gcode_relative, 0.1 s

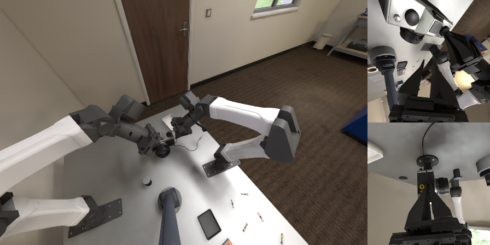R 238 -123 113, 5 71 -70, -100 -2 -9, 5. L 195 -31 199, -21 -63 -75, 35 -76 54, 20. Camera -89 -28 640, 59 -23 -77, -36 -93 0

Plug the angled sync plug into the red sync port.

T1 G91 G1 X0.0 Y1.6 Z-0.1 A0.0 B0.0 C0.0 S0.0
